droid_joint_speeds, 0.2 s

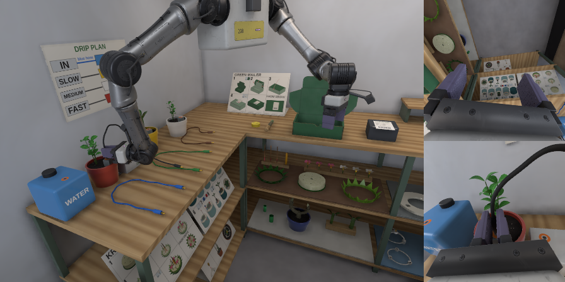R joints -12 67 -82 80 53 -94 13, -162 -621 145, -83 -56 0, -56 83 0, 11. L joints 43 9 -64 85 42 -98 62, 478 -11 221, 0 0 -100, 0 -100 0, 94. Torso joints 602. Camera 755 -915 551, -66 63 -41, 71 70 -6

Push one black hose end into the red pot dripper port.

[0.02, -0.10, 0.02, -0.08, -0.03, 0.06, -0.03, 1.00, 0.00, 0.02, 0.00, 0.01, 0.00, -0.01, 0.00, 0.00, -0.002]
